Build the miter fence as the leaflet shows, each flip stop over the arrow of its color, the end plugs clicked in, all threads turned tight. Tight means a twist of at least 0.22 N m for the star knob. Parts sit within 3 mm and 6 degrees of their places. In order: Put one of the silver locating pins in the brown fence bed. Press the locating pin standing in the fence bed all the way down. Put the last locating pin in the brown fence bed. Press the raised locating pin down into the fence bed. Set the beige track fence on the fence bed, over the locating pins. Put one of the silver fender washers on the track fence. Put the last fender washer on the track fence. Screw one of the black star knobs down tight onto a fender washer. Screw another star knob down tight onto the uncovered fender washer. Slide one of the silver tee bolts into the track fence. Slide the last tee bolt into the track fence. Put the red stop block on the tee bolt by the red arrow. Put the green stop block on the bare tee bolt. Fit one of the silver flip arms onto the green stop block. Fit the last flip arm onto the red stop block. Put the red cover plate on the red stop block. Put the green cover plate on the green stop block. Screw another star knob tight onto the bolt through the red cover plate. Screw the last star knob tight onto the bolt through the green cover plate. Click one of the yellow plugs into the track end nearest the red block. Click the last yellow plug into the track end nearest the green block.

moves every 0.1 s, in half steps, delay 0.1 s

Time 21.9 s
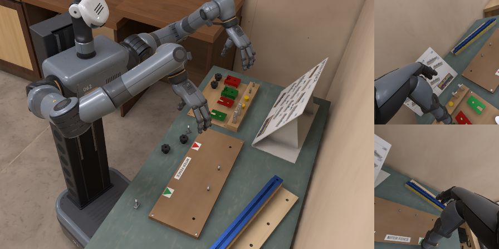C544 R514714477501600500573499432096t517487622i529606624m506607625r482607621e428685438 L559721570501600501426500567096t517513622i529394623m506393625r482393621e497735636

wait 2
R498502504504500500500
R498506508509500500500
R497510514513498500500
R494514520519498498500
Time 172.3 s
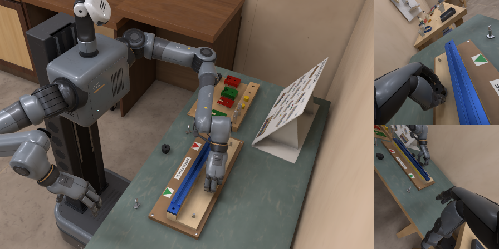C544 R430747412500600499600500491096t517487622i529606623m506607625r482607621e333733453 L538783461500600499508501600025t519474624i526431625m506434624r486458557e527727572

L494496499500520500500t496463484
R497500501
hold
hold
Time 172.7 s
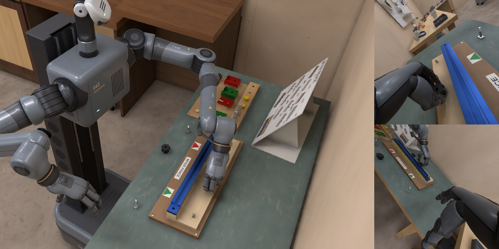C544 R430747412500600499600500491096t517487622i529606623m506607625r482607621e333733453 L538783461500600499517501598026t519474624i526431625m506434624r486458557e527727571

Lt497480494i499511497m500508497
Lt501500500i500501500m500501500
Lt500501500i500499500m500499500
Lt499501500i500498500m500498500
Lt499500500i500497500m500498500
Lt500501499i500497500m500498499
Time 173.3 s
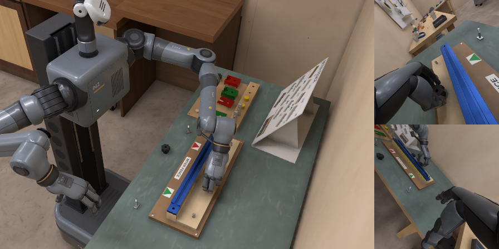C544 R429747412500600499600500491096t517487622i529606623m506607625r482607621e333733453 L537783461500600499519501598032t520478624i526429625m506432625r486458557e527727571

L499502502t499506499i501493500m500492499r500501504
Lt498507499i500495500m500492499r500502506
Lt498504500i500498500m500494500r500502507
Lr500501505
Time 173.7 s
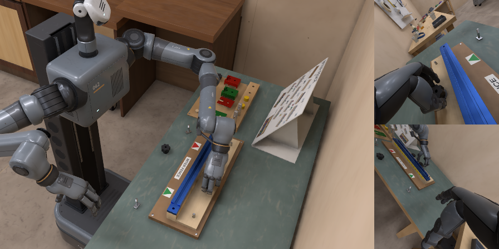C544 R429747412500600499600500491096t517487622i529606623m506607625r482607621e333733453 L537783461500600499519501598044t518484623i526423625m506424624r487459561e526727570

Lt499499501m500500501r500500504
Lt499499500r500500503
hold
Lt500499500
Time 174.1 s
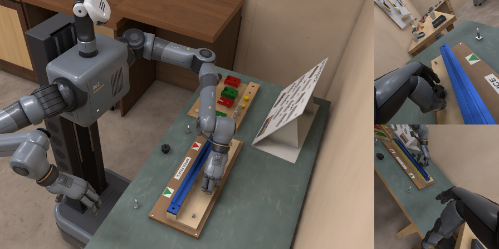C544 R429747412500600499600500491096t517487622i529606623m506607625r482607621e333733453 L537783461500600499519501598043t517483624i526424625m506423625r487460566e526727570

hold
L500492500
L502480501
L502470501
L499470502e503478504
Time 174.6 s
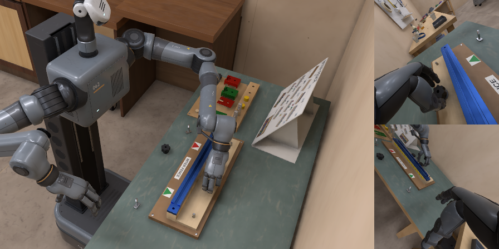C544 R429747412500600499600500491096t517487622i529606623m506607625r482607621e333733453 L537780461500600499519501598043t517483624i526424625m506424625r487460567e527726571

L499476502e503482499
hold
hold
hold
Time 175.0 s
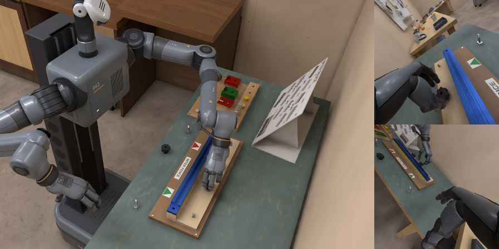C544 R429747412500600499600500491096t517487622i529606623m506607625r482607621e333733453 L537776461500600499519501598043t517483624i526424625m506424625r487460567e527723571

L508478511500504500500t500495500i500505500m500506500
L517456529500508500500
L532456555501518498500t500495500i500505500m500506500
L546472580500526500500t500495500i500505500m500506500
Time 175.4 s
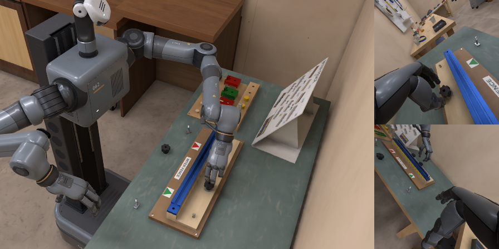C544 R429747412500600499600500491096t517487622i529606623m506607625r482607621e333733453 L539770465500600499524501597034t517479624i526428625m506429625r487460567e527722573

L551486594502532501500t500496500i500505500
L549496597502534501500t500499500i500501500m500501500e500496547
L541500600502536501500t500490498i500505499m500505498r500500499
L530500603500536500500t500498500i500501500m500501500r500500501
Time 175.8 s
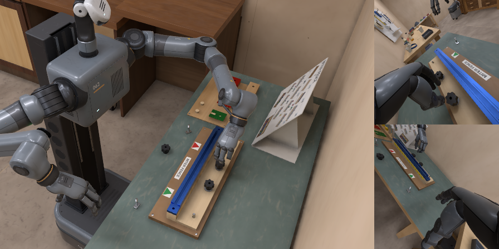C544 R429747412500600499600500491096t517487622i529606623m506607625r482607621e333733453 L550767486501600499546500589026t517475624i525432625m506433625r487460567e528721584

L512500603502538501500t500492498i500504499m500504499r500500499
L497500602502538501500t500503501i500499501m500498501r500500501
L477500596502538501500i500499500
L460502594502538501500t500504501e484490562
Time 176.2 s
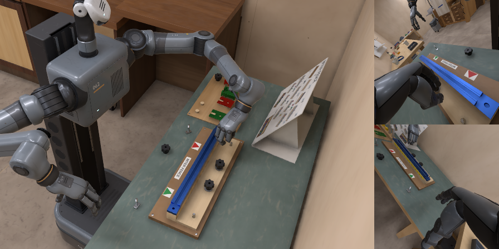C544 R429747412500600499600500491096t517487622i529606623m506607625r482607621e333733453 L551767508501600499568500573019t517470623i525434625m506435624r487460567e526722596

L441502589502538501500m500499500e479482566
L427502584502538501500
L417504579502536501500
L413510572503532504500
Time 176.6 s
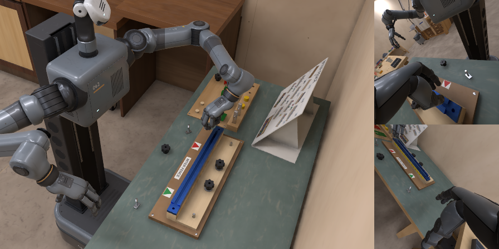C544 R429747412500600499600500491096t517487622i529606623m506607625r482607621e333733453 L537767526502600499586499551023t517473624i525433624m506433625r487460567e522719611

L412526565503530504500
L420540555502528501500e474488541
L446548535502518501500e482498527
L473550518501508503500e492510512
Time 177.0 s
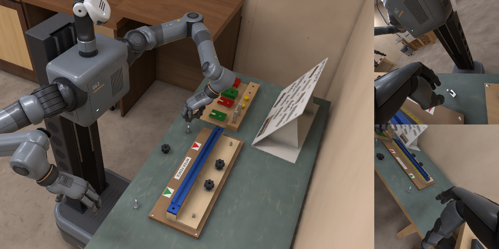C544 R429747412500600499600500491096t517487622i529606623m506607625r482607621e333733453 L520773539502600500595499531023t517473624i525433624m506433625r487460567e516716623

L490534506e500506500
Le500502500
L500500500500500500500
hold
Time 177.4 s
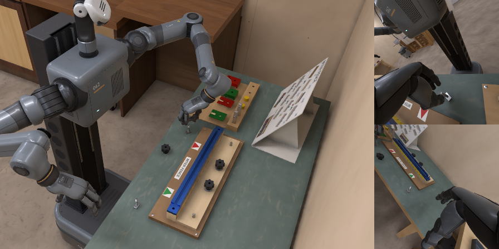C544 R429747412500600499600500491096t517487622i529606623m506607625r482607621e333733453 L518779540500600500596500530023t517473624i525433624m506433625r487460567e515717624

hold
hold
L500520500
L500540500
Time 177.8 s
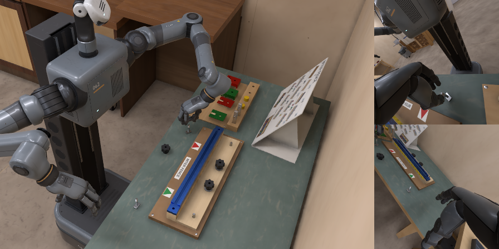C544 R429747412500600499600500491096t517487622i529606623m506607625r482607621e333733453 L518780540501600500596499530023t517473624i525433624m506433625r487460567e515717624

L500546500498500499500
L500542500
L498526499
hold
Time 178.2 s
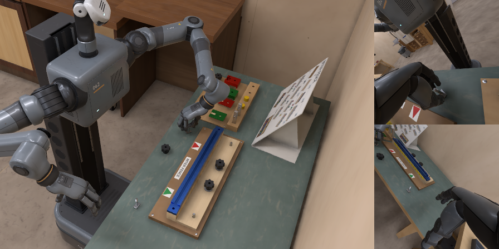C544 R429747412500600499600500491096t517487622i529606623m506607625r482607621e333733453 L518789540501600500596499529023t517473624i525433624m506433625r487460567e515721624

hold
hold
Lt500494500i500504500m500505500
hold
Li500504500m500505500
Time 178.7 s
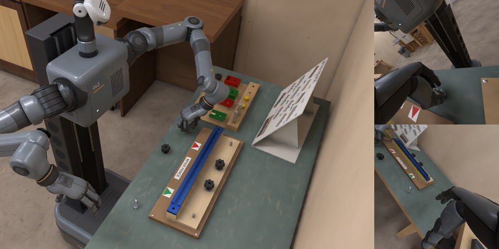C544 R429747412500600499600500491096t517487622i529606623m506607625r482607621e333733453 L518789540501600500596499530019t517471624i525435624m506436625r487460567e515722624

Lt500495500i500504500m500505500
Lt500495500i500504500m500505500
Lt500495500i500504500m500505500
Lt500495500i500505500m500506500
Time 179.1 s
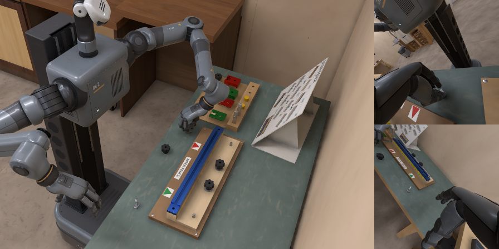C544 R429747412500600499600500491096t517487622i529606623m506607625r482607621e333733453 L518789540501600500596499529007t517464624i525440624m506442625r487460567e515722624

Lt500495500i500504500m500506500
Lt500495500i500505500
Lt500500499i500505500
Lt500496498i500502499m500502498r500500499
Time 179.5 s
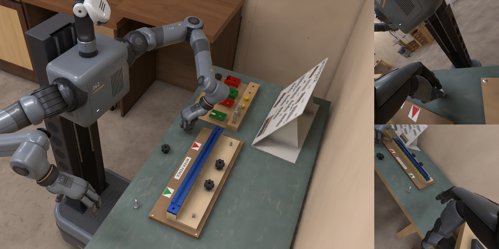C544 R429747412500600499600500491096t517487622i529606623m506607625r482607621e333733453 L518789540501600500596499530000t517461624i524444625m506447625r487460567e515722624

Lt501491497i500503499m500504498r500500497
L500486500t501492498i500500499m500502499
L502462501t500494498i500501499m500502499r500500497
L505434491500498500500r500500497
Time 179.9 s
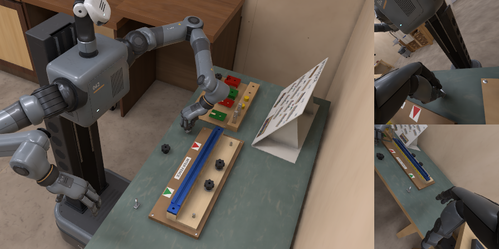C544 R429747412500600499600500491096t517487622i529606623m506607625r482607621e333733453 L518787540501600500596499529000t517459623i524443625m506448625r487460564e515721624

L510414476500492500500i500503499r500500497
L522414457501484503500e515478476
L533428436500476504500r500499498
L548448433498468504500t501495499i500504499m500502499r500499498
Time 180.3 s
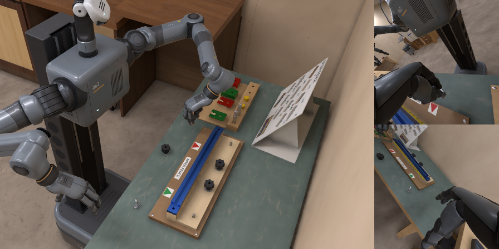C544 R429747412500600499600500491096t517487622i529606623m506607625r482607621e333733453 L521769533500600499593500538000t517459623i524443625m506448624r487460561e516716622

L561468448498464504500t501494499r500499498
L574482475498462504500r500499498
L584494507496462503500t500494498r500499498
L584508530497466501500
